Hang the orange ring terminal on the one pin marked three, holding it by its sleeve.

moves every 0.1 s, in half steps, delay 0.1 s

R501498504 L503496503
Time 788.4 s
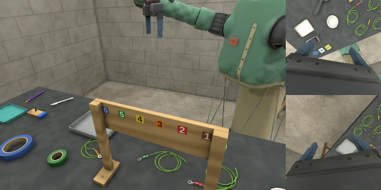C528 R510537464500600500539500408110e499498589 L590544321500600500461500592110e716506327

R495504494
R485512478500502500492
R473524459499508499500
R462532445497516500476
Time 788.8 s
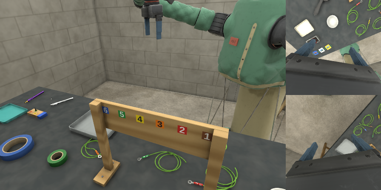C528 R508539461500600500538500408106e498499587 L591544321500600500461500592110e716505327

R452542430496526498500e484516433
R444548419494538497483
R438552410493544493500
R437556406490546490483
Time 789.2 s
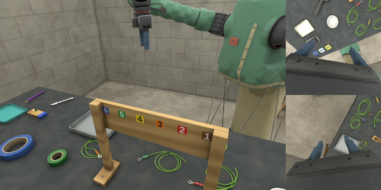C528 R496550443503600497514496401069e494504571 L590544321500600500461500592110e716505327

R436560404490548490500
R437560403489550488483e488544413
R437560403489550488500e492542412
R436562401489550485496
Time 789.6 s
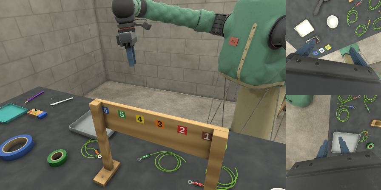C528 R484561425509599490483491402034e492510559 L590544321500600500461500592110e716505327

R439564401491548484500
R440566403491548484500
R440570403492548483500
R441570404495548483500
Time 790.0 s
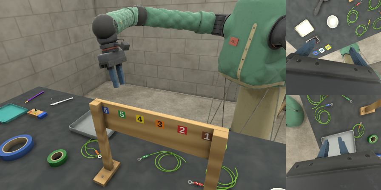C528 R471575404516597480450491414030e491520542 L590544321500600500461500592110e716505327

R443570406498548483500
R444574407499546484500
R448574415500536489500
R453574420500524494500
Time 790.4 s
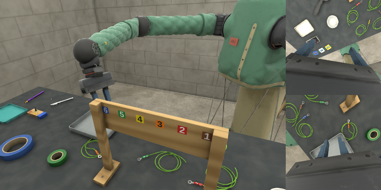C528 R458592383521594474423499436030e496535515 L590544321500600500461500592110e716505327

R462564432499512499500
R469556446
R477542464499502501500
R484532474
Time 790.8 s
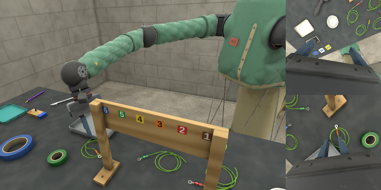C528 R451604371521594473420501440030e502542499 L590544321500600500461500592110e716505327

R492516486
R499506496
hold
hold
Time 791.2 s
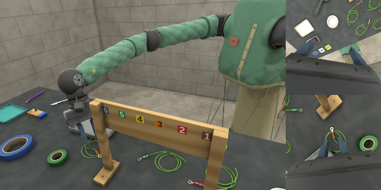C528 R449608368521594472420500440030e507546490 L591544321500600500461500592110e716505327

R504496502500500500484
R509504495
R516514488
R517526487
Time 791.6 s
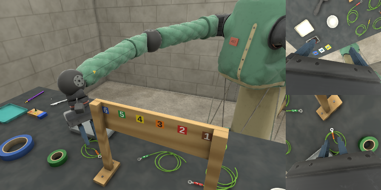C528 R450608367521594473420500440016e508546489 L591544321500600500461500592110e716505327

R517530489
R516528494
R510522499
R506516500
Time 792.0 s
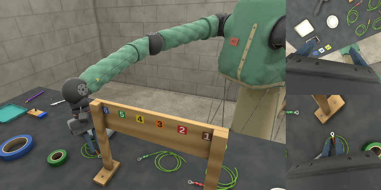C528 R453615364521594473420500440014e510550486 L590544321500600500461500592110e716505327

R504512502
R504506504
R504502504
hold
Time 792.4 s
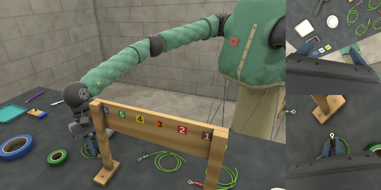C528 R453618363521594473420500440014e511552485 L591544321500600500461500592110e716505327

hold
R505496506
R505496506500498500486
hold
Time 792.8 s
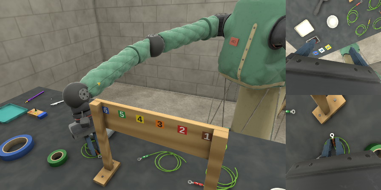C528 R453618363521594473420500440014e511552485 L590544321500600500461500592110e716505327

hold
hold
hold
hold
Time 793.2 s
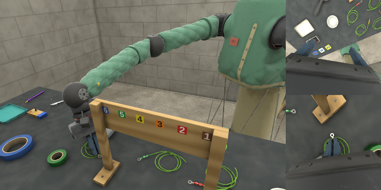C528 R453618363521594473420500439004e511552485 L590544321500600500461500592110e716505327

hold
hold
R507482513
R512466525
R517452542
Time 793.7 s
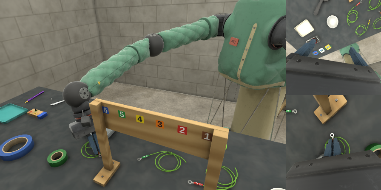C528 R453616364521594473420500440004e510551486 L590544321500600500461500592110e716505327

R526442552e464468564
R526420555499502501500e466452564 Le490494498
R522398545497504503500
R514376530491506508500
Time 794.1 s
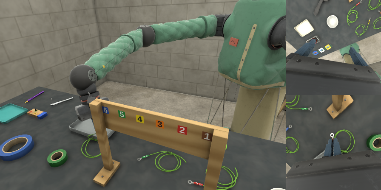C528 R458601374519594472419498441004e499539507 L591543321500600500461500592110e716506327

R509366516482510516500
R511356503469512523500
R523358495458514525500
R547374486454512524500
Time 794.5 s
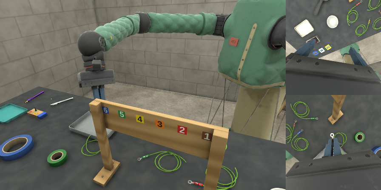C528 R460577376505590457417480448004e495527519 L590544321500600500461500592110e716506327

R572386477450512522500e492456559
R596404465448510518500e497462541
R606424462450510514500
R605446463453510508500
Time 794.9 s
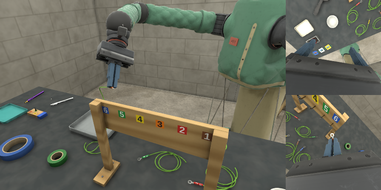C528 R476555370488570429418453467004e493515535 L591544321500600500461500592110e716506327

R600458467456508505500
R599468466459506503500
R600476464459506500500
R596484463459508500500
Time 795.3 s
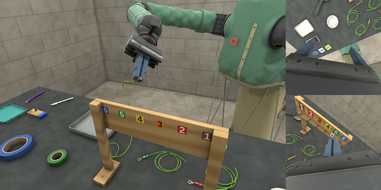C528 R496548362481545413419443488004e493514537 L591544321500600500461500592110e716505327

R591508460460508499500
R575536458467506500500
R550564459477504499500
R518578467e519614455
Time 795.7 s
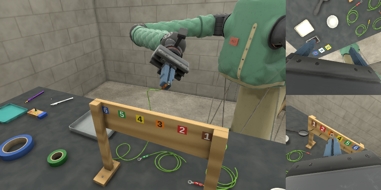C528 R513551353478523405419442505004e491544528 L590544321500600500461500592110e716505327

R498574472e517574465
R488558473e515548467
R488538473e514530468
R490524477e512518469
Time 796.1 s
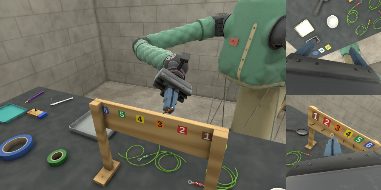C528 R513566346477521405418443507004e495562521 L591544321500600500461500592110e716505327

R493512487e508510482
hold
hold
hold
hold
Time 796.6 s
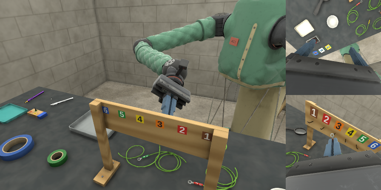C528 R512568344477521405418443507004e496563519 L591544321500600500461500592110e716505327

hold
R501494504
hold
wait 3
R503496503
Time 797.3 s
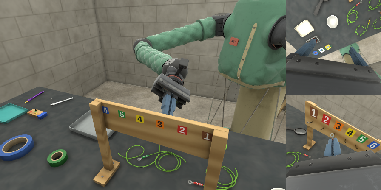C528 R512568344477521405418443507004e495563520 L590544321500600500461500592110e716505327

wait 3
R494500497
R490504493
R492506491
R495504494
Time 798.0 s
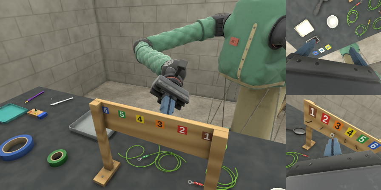C528 R510569343477521405418443507004e496564518 L590544321500600500461500592110e716505327

R497502497
R499500499
R500500497
R499502496
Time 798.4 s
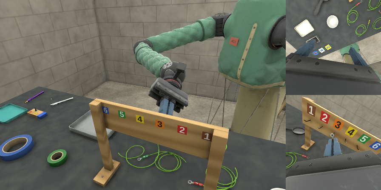C528 R510570342477521405418443507004e496564518 L591544321500600500461500592110e716505327

R495504494
R495504494
R496502493
R497502491
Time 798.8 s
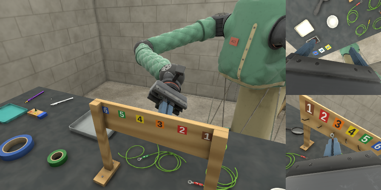C528 R509571340477521405418443507004e497565516 L590544321500600500461500592110e716505327

R496500490
R495498488e508496476
R496496490e506494480
R496496493e506496480
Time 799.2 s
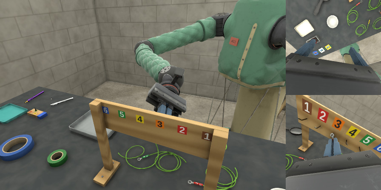C528 R507572337477521405418443507004e498565514 L590544321500600500461500592110e716505327

R497498497e505498487
hold
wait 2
R501496504500500500518
hold
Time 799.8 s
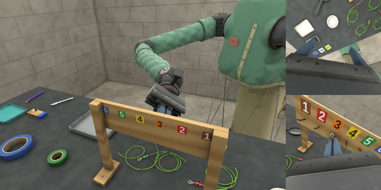C528 R507572336477521405418443507004e498564513 L591544321500600500461500592110e716505327

hold
R501496501
R501496504
R509496519
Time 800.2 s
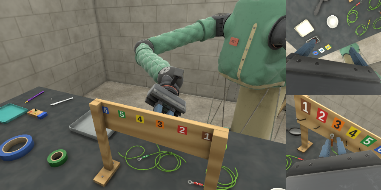C528 R507572336477521405418443507022e498564513 L591544321500600500461500592110e716505327

R518494537
R528492556
R536490571e488514543
R537490575e487510550
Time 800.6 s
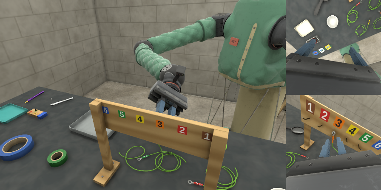C528 R510572342477521405418443507022e496566518 L590544321500600500461500592110e716505327

R536490571e490512545
R529494555e493510534
R521496540e496510523
R512494522e498502507
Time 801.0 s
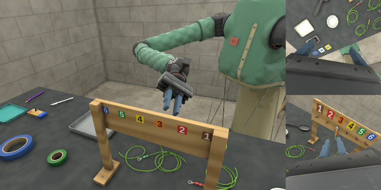C528 R517570356477521405418443507022e494568529 L591544321500600500461500592110e716505327

Re500502500
hold
L503496503
R503496503
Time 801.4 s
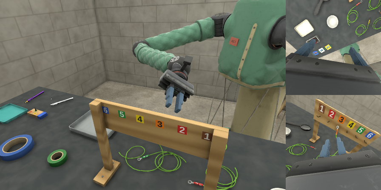C528 R518570358477521405418443507022e493568531 L590544321500600500461500592110e716505327

hold
hold
hold
hold
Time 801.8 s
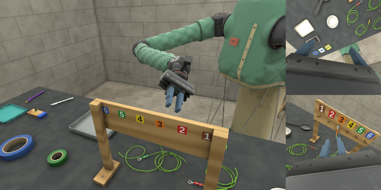C528 R518570358477521405418443507022e493568531 L590544321500600500461500592110e716505327

hold
hold
hold
hold
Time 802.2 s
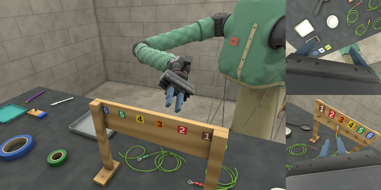C528 R518570358477521405418443507022e493568531 L590544321500600500461500592110e716505327

done
